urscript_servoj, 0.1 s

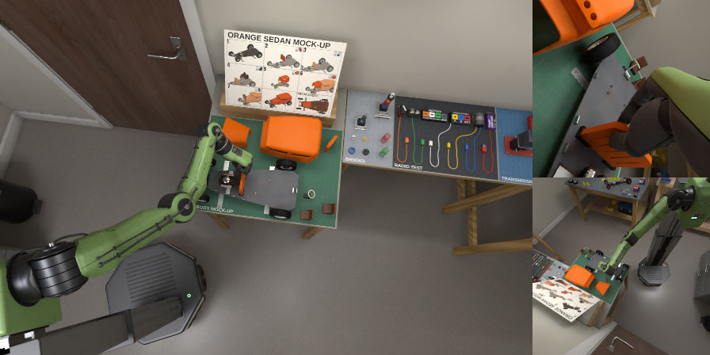R joints 22 47 49 -102 74, 305 -644 959, -43 13 -89, -39 -92 5, 0, tips 16 38 124, 16 58 125, 6 45 63, -10 43 55. Torso joints 855. Base. Camera -69 -626 2220, 25 -7 -97, -29 -96 0
servoj([0.3780, 0.8182, 0.8639, -1.7766, 1.2989])
rq_move(255)
set_thumb([0.016, 0.038, 0.124])
set_index([0.016, 0.058, 0.125])
set_middle([0.006, 0.045, 0.063])
set_ring([-0.010, 0.043, 0.055])
set_torso([0.855])
set_base([0.000, 0.000, 0.0000])

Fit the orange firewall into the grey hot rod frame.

servoj([0.3775, 0.8139, 0.8573, -1.7656, 1.3062])
set_thumb([0.017, 0.050, 0.120])
set_index([0.018, 0.048, 0.122])
set_middle([0.006, 0.045, 0.064])
set_ring([-0.010, 0.042, 0.056])
set_base([0.000, 0.000, 0.0005])
